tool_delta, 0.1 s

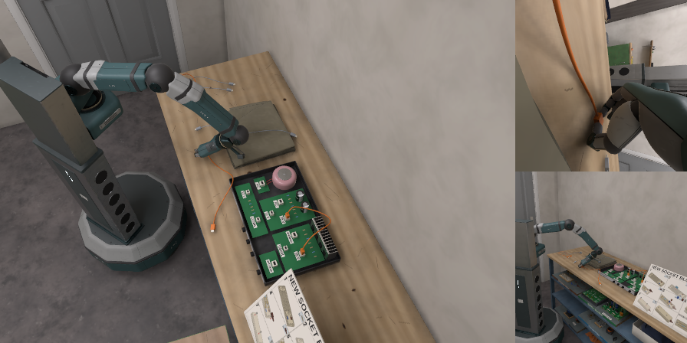R -225 1409 1037, -29 78 56, -89 0 -46, 7, tips 17 27 106, 19 55 107, 6 44 74. Base. Camera 1410, 0 83 55, 100 0 0

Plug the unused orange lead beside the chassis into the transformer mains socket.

R501500501500500500493t502519492i504485490m500500497
